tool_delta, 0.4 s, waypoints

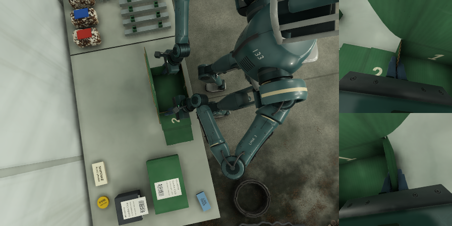R -30 973 370, -40 91 -9, -20 1 98, 13. L -11 963 141, -69 71 -15, -21 0 98, 2. Base. Camera 1822, 0 99 14, 100 0 0

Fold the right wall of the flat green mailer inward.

R501502501499500500493 L495498506501501500498 B500500500
